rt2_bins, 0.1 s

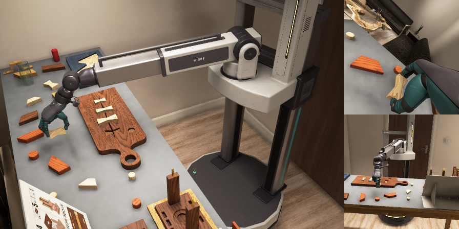R 805 -327 98, 0 1 -100, 98 -20 0, 61, tips 15 9 122, 24 85 123, 7 86 123, -8 28 64, -17 31 56. Base. Camera 1115 834 1018, -50 -61 -61, -77 64 -2

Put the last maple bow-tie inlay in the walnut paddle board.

0 128 127 127 128 128 128 127 128 128 128 128 128 128 128 128 128 128 128 128 128 128 128 120 132 128
